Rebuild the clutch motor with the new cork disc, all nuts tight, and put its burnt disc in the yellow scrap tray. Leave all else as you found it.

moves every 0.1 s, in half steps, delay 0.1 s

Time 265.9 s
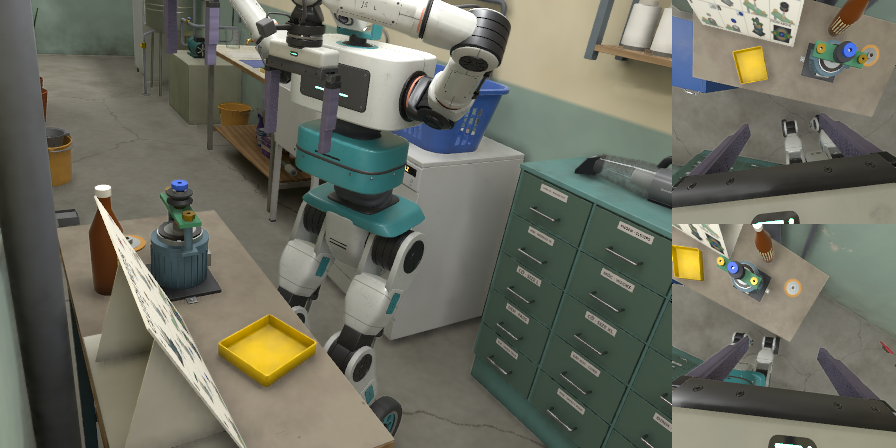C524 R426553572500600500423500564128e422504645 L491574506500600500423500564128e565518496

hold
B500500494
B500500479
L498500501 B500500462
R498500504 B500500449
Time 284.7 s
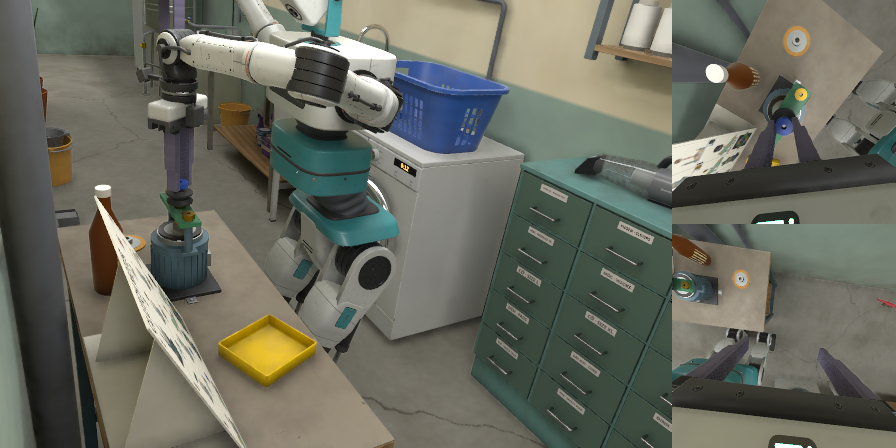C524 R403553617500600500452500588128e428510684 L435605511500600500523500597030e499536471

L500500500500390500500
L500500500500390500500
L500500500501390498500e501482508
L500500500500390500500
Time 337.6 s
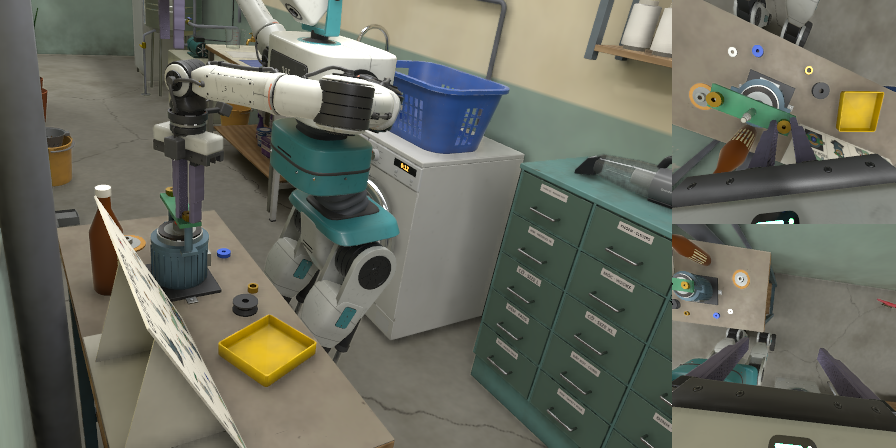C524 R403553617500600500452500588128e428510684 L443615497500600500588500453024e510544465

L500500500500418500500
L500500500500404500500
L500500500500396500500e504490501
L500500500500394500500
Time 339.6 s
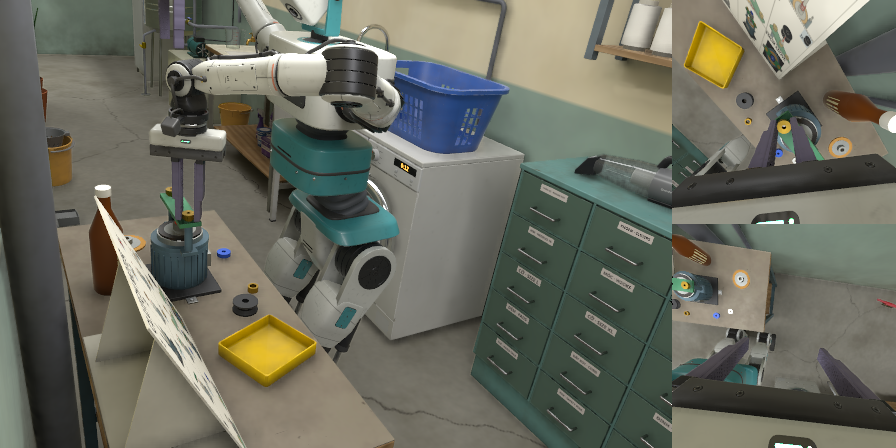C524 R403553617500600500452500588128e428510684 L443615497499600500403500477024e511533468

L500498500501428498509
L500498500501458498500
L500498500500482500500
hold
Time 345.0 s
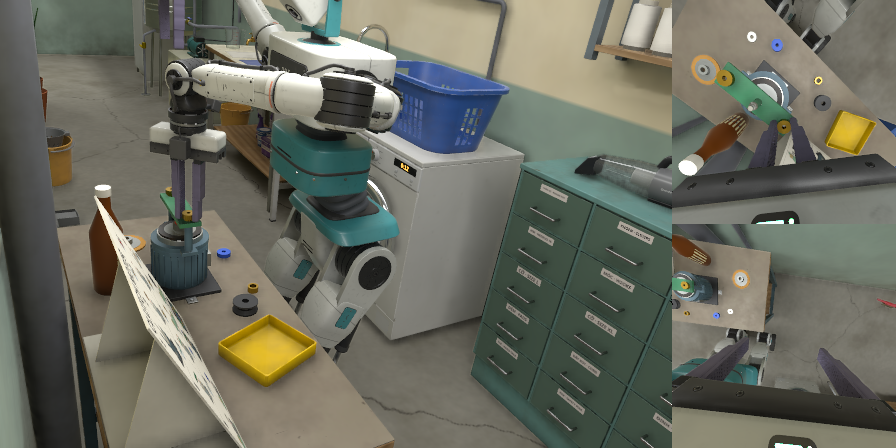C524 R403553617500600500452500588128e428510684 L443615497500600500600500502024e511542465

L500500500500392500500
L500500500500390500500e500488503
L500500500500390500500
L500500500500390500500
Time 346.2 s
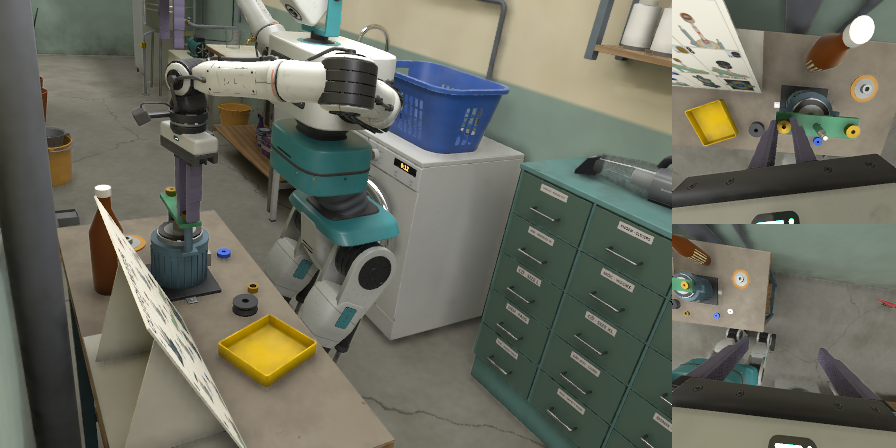C524 R403553617500600500452500588128e428510684 L443615497500600500418500558024e511535467

L502500501500392500500
L502500501500390500500e498486506
L502500501500390500500
L502500501501396498510
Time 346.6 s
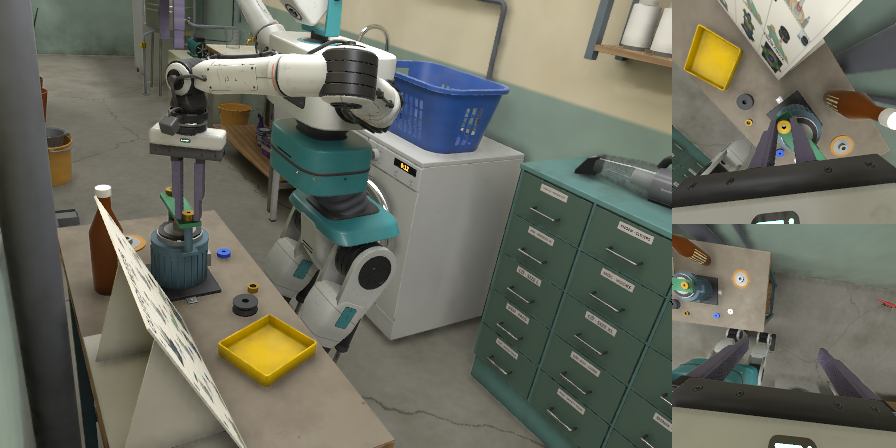C524 R403553616500600500452500588128e428510684 L443615497500600500401500489024e511533468

L500500500501424498509e499488504
L500500500500458500500
L500500500500482500500
hold
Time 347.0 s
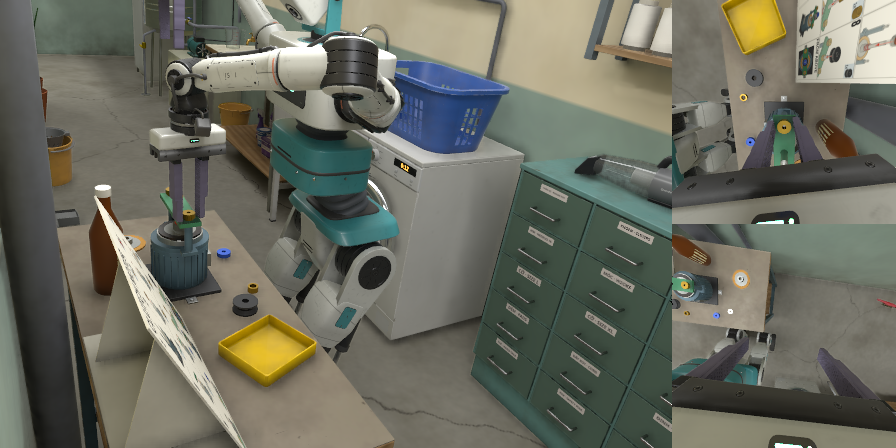C524 R403553617500600500452500588128e428510684 L443615497500600500423500437034e511531469

hold
hold
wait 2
L500500500500546500500
L500500500500592500500
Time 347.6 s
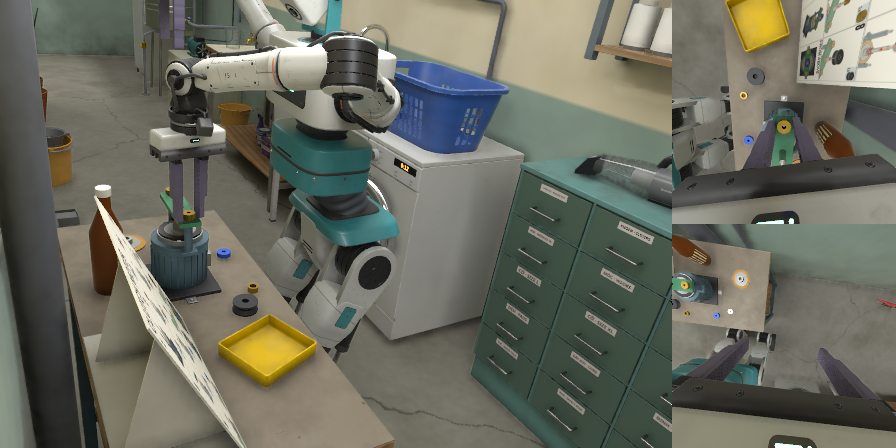C524 R403553617500600500452500588128e428510684 L443615497500600500421500439033e511532468

L500500500500608500500e498512496
L499500502500608500500
L500500500500610500500
L500500500500610500500e500510497
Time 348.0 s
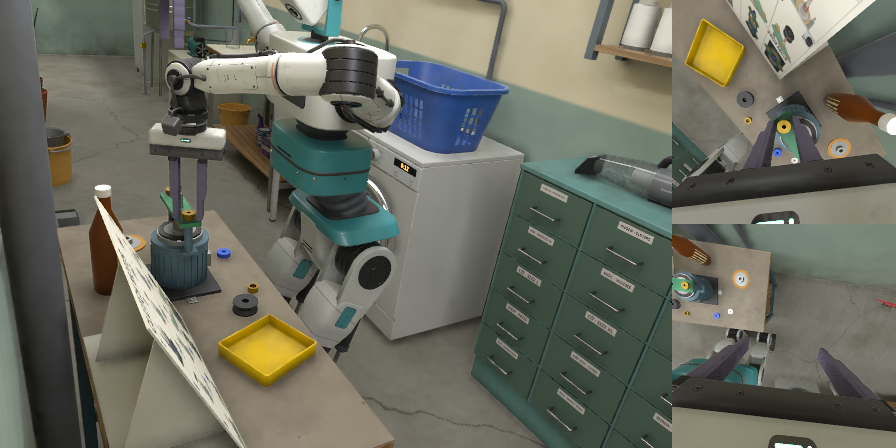C524 R403553617500600500452500588128e428510684 L443615497500600500400500505033e511534467

L500500500500610500500
L500500500500610500500
L500500500500608500500e500508497
L500500500500608500500
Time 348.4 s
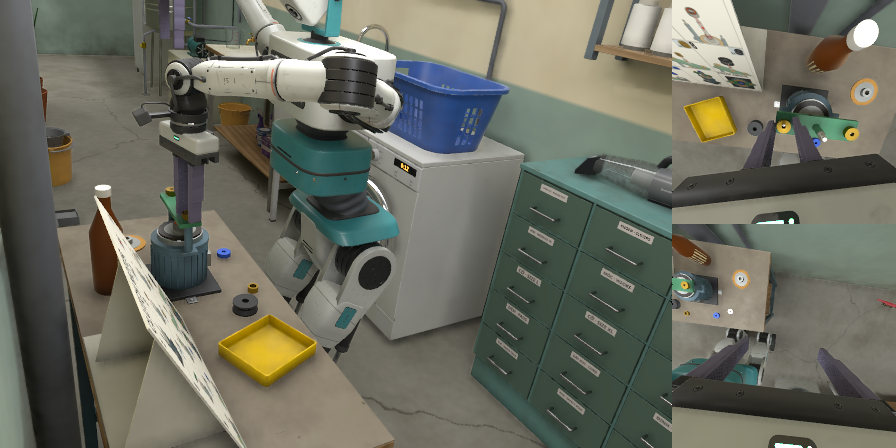C524 R403553617500600500452500588128e428510684 L443615497500600500445500584033e511537466

L500500500500610500500
L500500500500610500500e500510497
L500500500500610500500
L500500500500610500500
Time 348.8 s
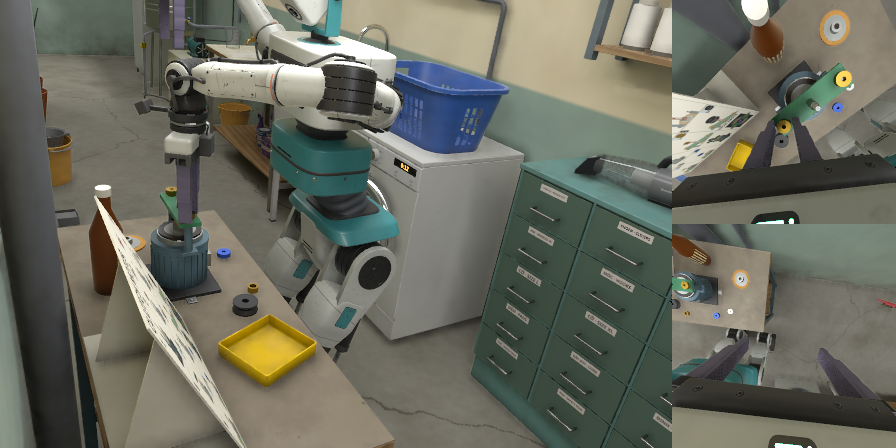C524 R403553617500600500452500588128e428510684 L443615497500600500515500599033e511539466

L500500500500608500500e500510497
L500500500500608500500
L500500500500610500500e501504498
L500500500500610500500
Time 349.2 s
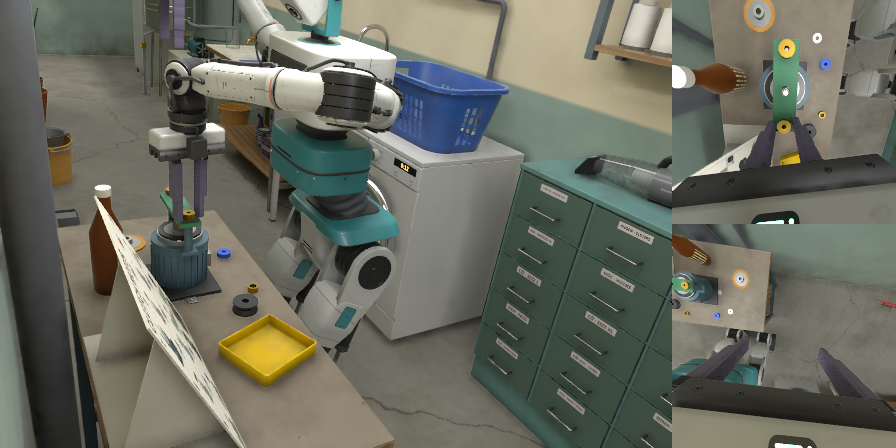C524 R403553617500600500452500588128e428510684 L443615497500600500588500547033e510542465

L500500500500610500500
L500502500500610500500e502508497
L500500500502608501500
L500500500502608501500
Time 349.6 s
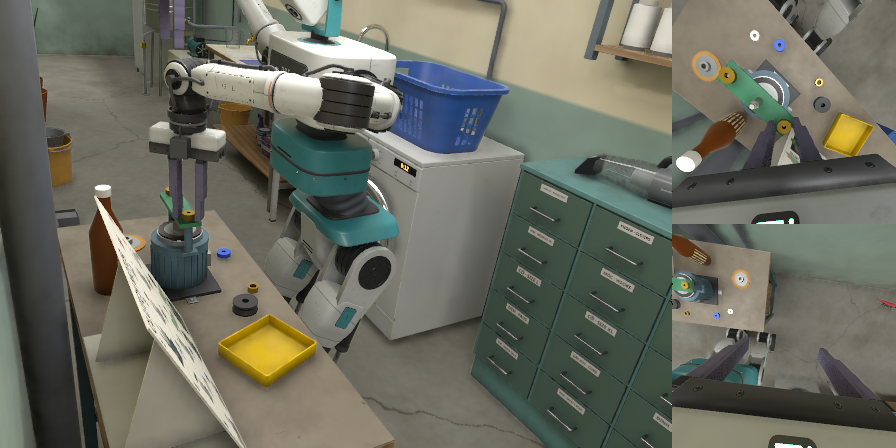C524 R403553617500600500452500588128e428510684 L443615497500600500594500466033e510544465

L500500500500610500500e501504498
L500500500499610502500
L500500500500610500500
L500500500500604500467e501506498
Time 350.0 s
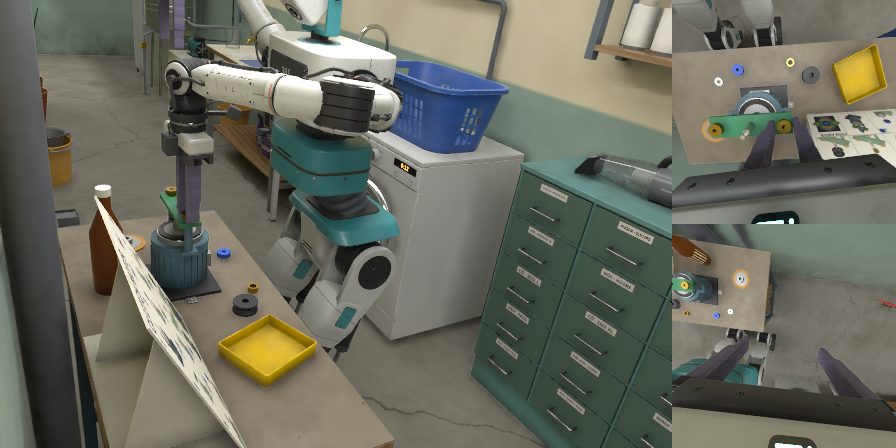C524 R403553617500600500452500588128e428510684 L443615497500600500547500412033e511545464

L500500500500574500500
L500500500500542500500
L500500500500518500500
hold
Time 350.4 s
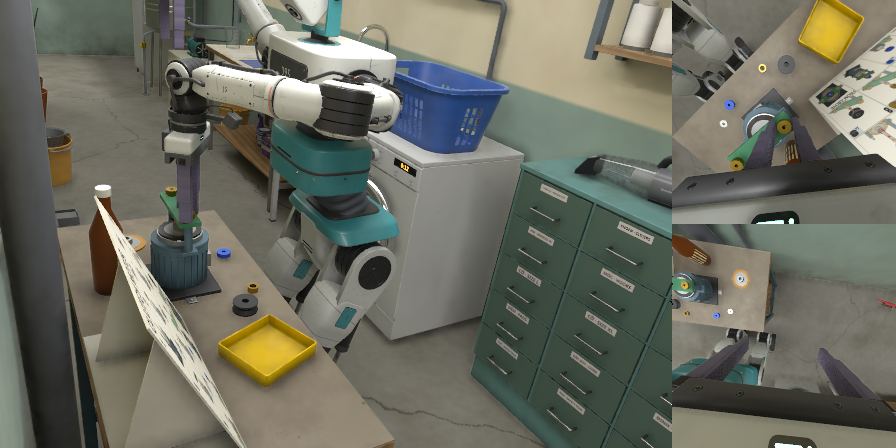C524 R403553617500600500452500588128e428510684 L443615497500600500490500400023e510546464

hold
hold
hold
L500500500500456500500
L500500500500410500500e502492501
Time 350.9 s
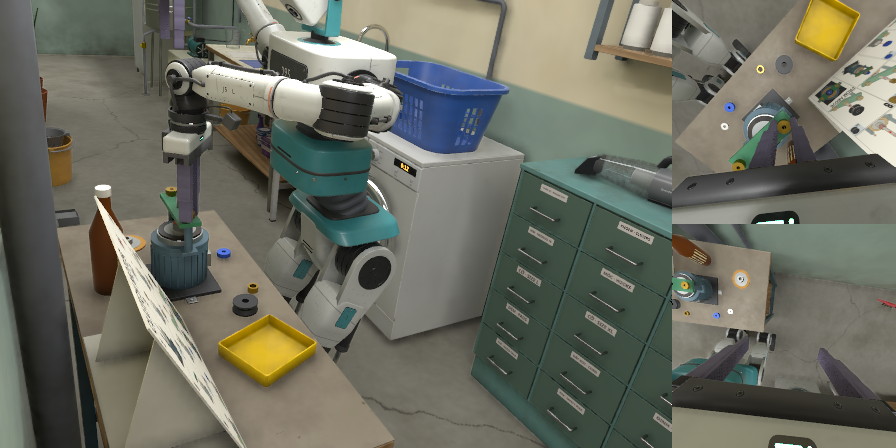C524 R403553617500600500452500588128e428510684 L443615497500600500494500400023e510546464

L500500500500392500500
L500500500500392500500
L500500500500392500500e502490501
L500500500500390500500
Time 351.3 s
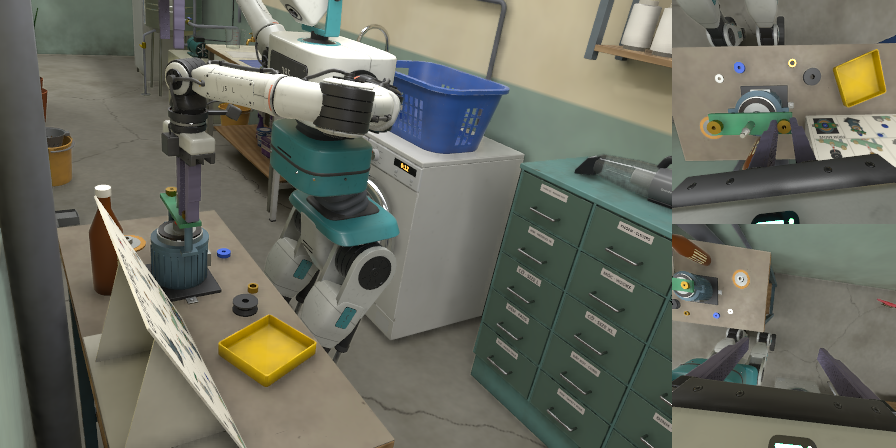C524 R403553617500600500452500588128e428510684 L443615497500600500575500434023e510544464

L500500500500390500500
L500500500500390500500e500488503
L500500500500390500500
L500500500500390500500
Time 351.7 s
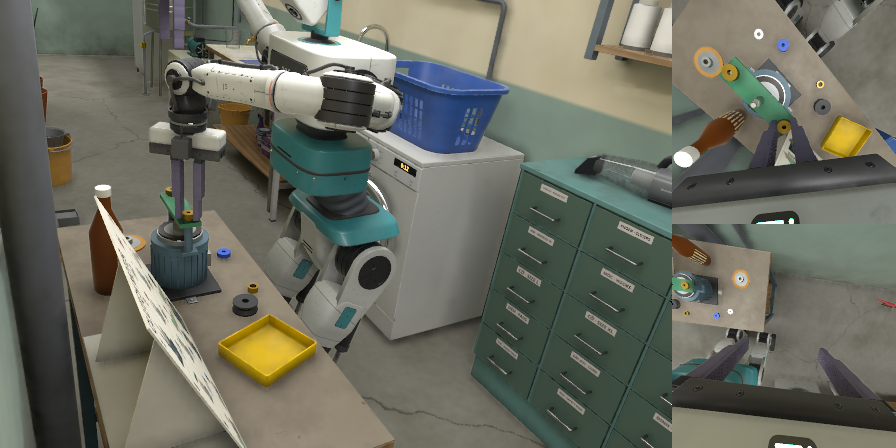C524 R403553617500600500452500588128e428510684 L443615497500600500600500501023e511543465

L500500500500390500500e500490503
L500500500500392500500
L500500500500392500500
L500500500500390500500e500488503
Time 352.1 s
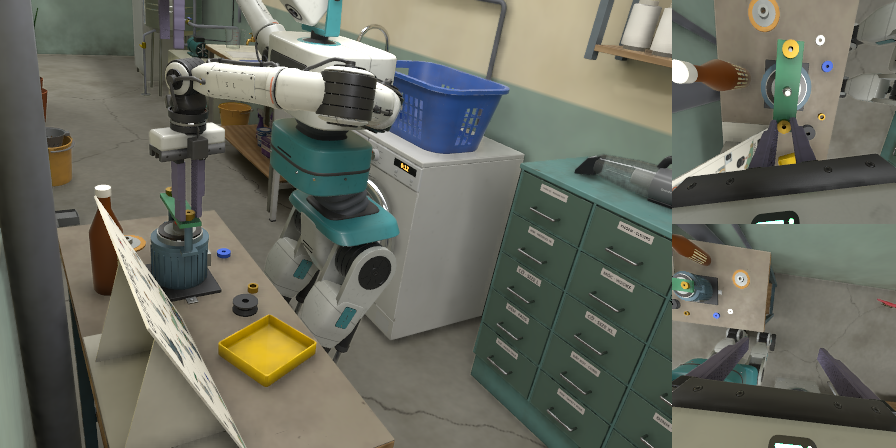C524 R403553617500600500452500588128e428510684 L443615497500600500566500575023e511541465

L500500500498390499500
L500500500498390499500
L502500501500390500500e499488504
L502500501500390500500
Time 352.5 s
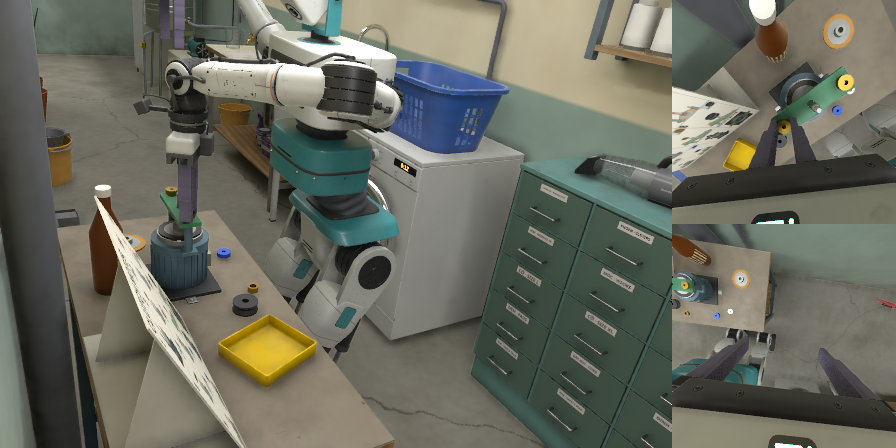C524 R403553616500600500452500588128e428510684 L443614497500600500478500598023e511538466

L502500501500392500500
L502500501500392500500e499486504
L502500501500390500500
L502500501501390498500
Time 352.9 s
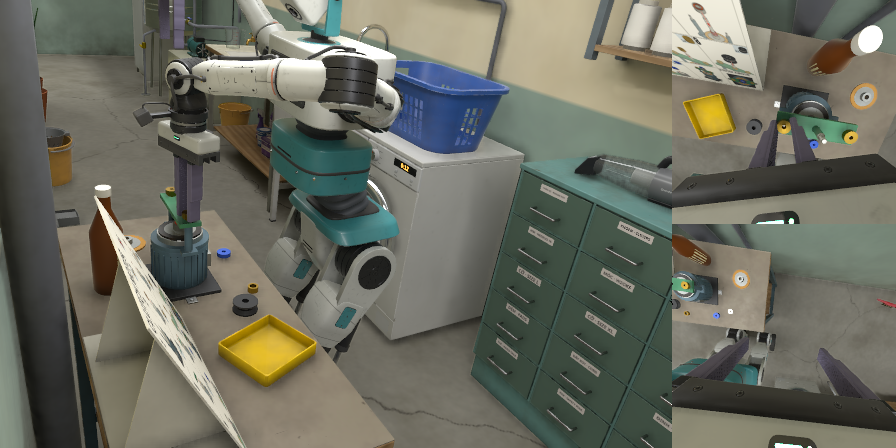C524 R403553616500600500452500588128e428510684 L443614497500600500419500559023e511536466

L502498501501390498500e498486506
L502498501500390500500
L500498503500390500500
L499498502500396500510e497484508
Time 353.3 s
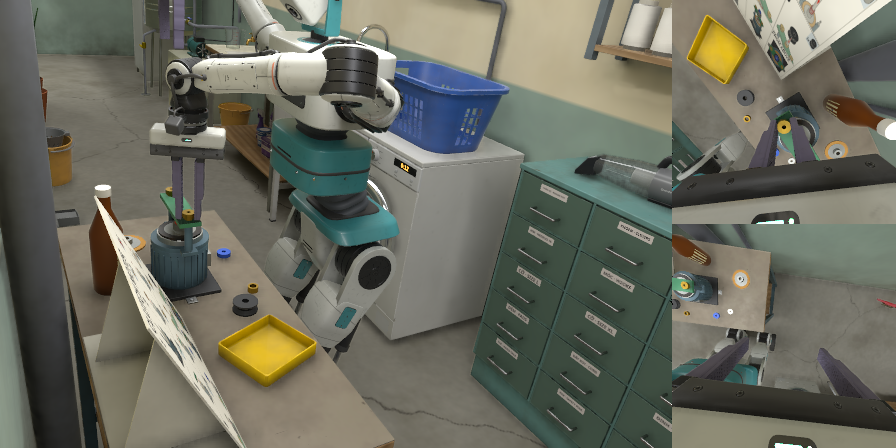C524 R403553616500600500452500588128e428510684 L443614497500600500405500469023e511533468

L499498502500426500500
L499500502500458500500
L500500500500482500500
hold
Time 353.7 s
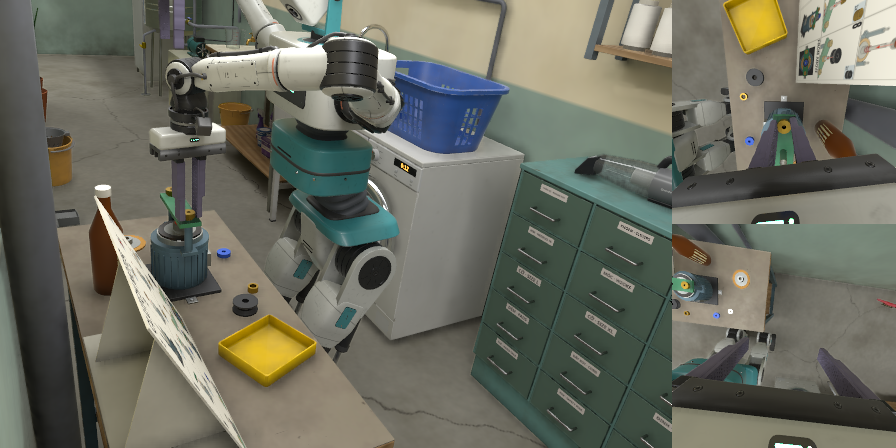C524 R403553617500600500452500588128e428510684 L443614497500600500424500435033e511531469

L500498500
hold
L500500500
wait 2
L500500500500546500500
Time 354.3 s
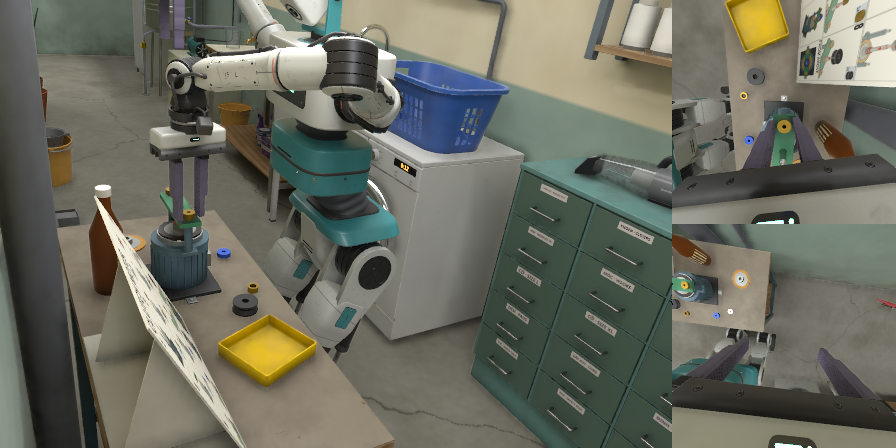C524 R403553617500600500452500588128e428510684 L443614497500600500424500436033e511531468

L500500500500592500500e501510496
L500500500500606500500
L500500500500608500500
L500500500501610498500e498512496
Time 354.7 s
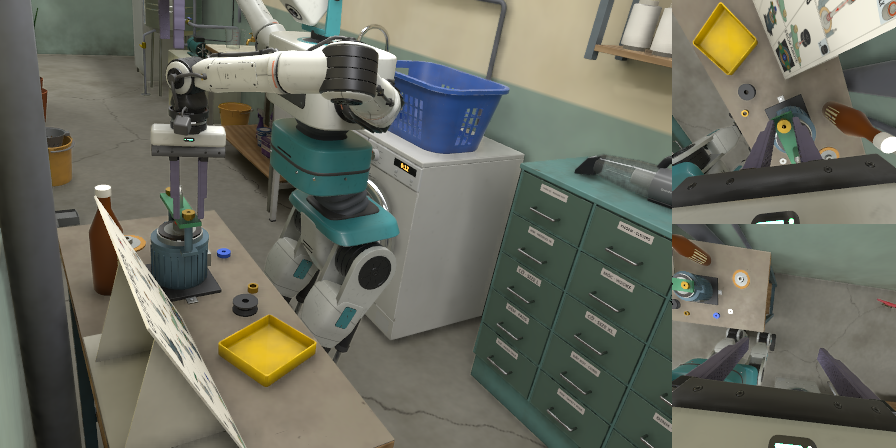C524 R403553617500600500452500588128e428510684 L443614497500600500400500495033e511534467

L498500499501610498500
L500500500500610500500
L500502500500610500500e504510495
L500500500500610500500
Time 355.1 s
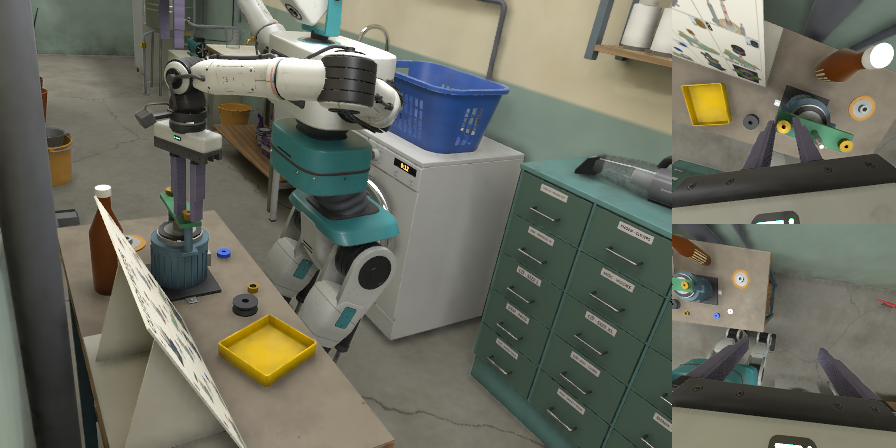C524 R403553617500600500452500588128e428510684 L443614497500600500429500571033e511537466

L500500500500608500500
L500500500500608500500e500508497
L500500500500610500500
L500500500500610500500
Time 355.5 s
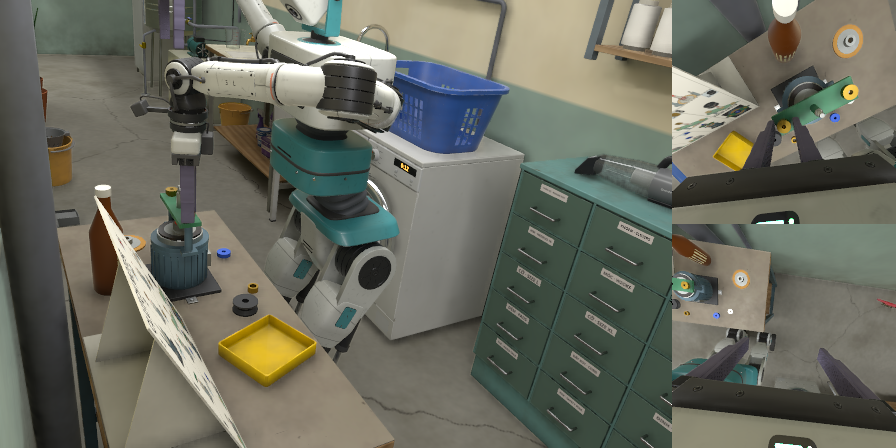C524 R403553616500600500452500588128e428510684 L443614497500600500505500600033e511539466

L500500500500608500500e501506498
L500500500500608500500
L500500500500610500500
L500500500500610500500e502508497
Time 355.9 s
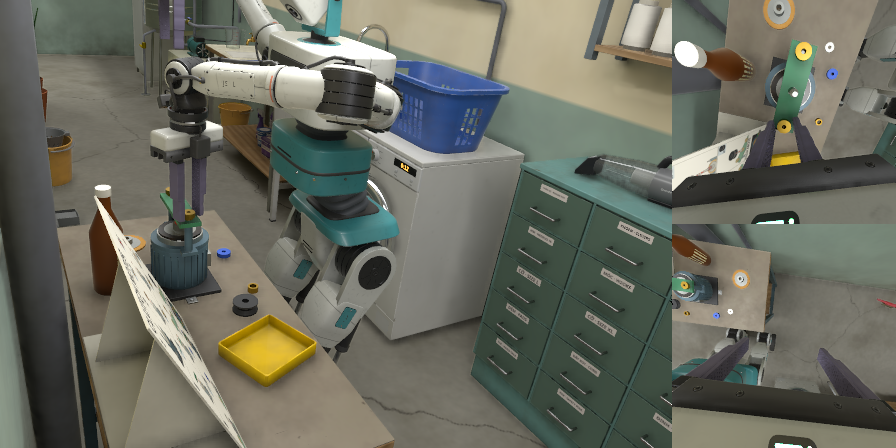C524 R403553617500600500452500588128e428510684 L443614497500600500577500564033e510542465

L500500500500610500500
L500500500500610500500
L500500500502610501500e501506498
L500500500502608501500
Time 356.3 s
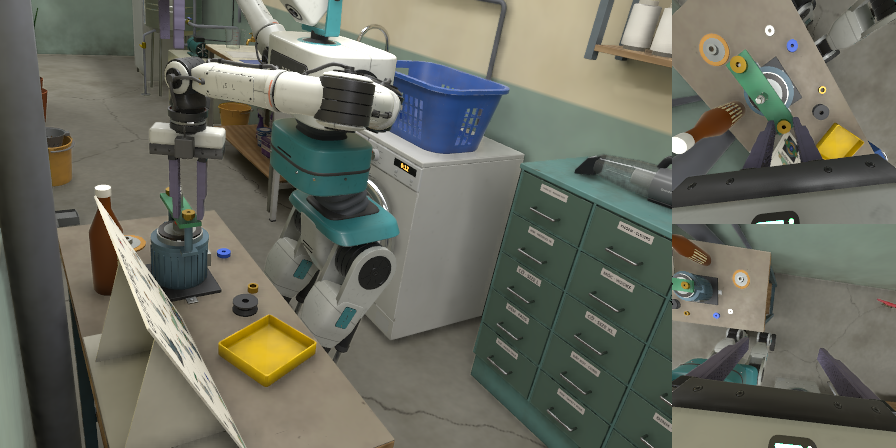C524 R403553617500600500452500588128e428510684 L443614497500600500599500485033e511543465

L500500500500608500500
L500500500500610500500e498508499
L500500500500610500500
L500500500500610500500e501504498
